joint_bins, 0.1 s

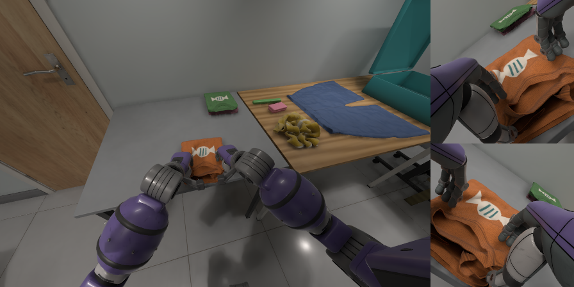R joints 38 28 -30 125 8 -75 36, 476 -103 820, 16 9 -98, 98 12 17, 49, tips 15 15 124, 21 79 125, 4 79 125, -12 80 121. L joints 39 13 -35 120 -4 -78 32, 480 21 816, 17 -9 -98, -97 16 -18, 46, tips 15 -16 124, 21 -77 125, 4 -77 125, -13 -78 122. Torso joints 404. Base. Head -11 47. Camera 174 -16 1283, 67 -14 -73, -20 -98 0

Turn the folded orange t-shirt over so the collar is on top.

130 127 128 125 131 127 127 119 128 126 128 128 128 127 128 127 128 128 131 128 128 128 129 126 131 129 128 109 127 131 128 128 128 128 128 129 128 128 128 128 128 128 128 128 128 128
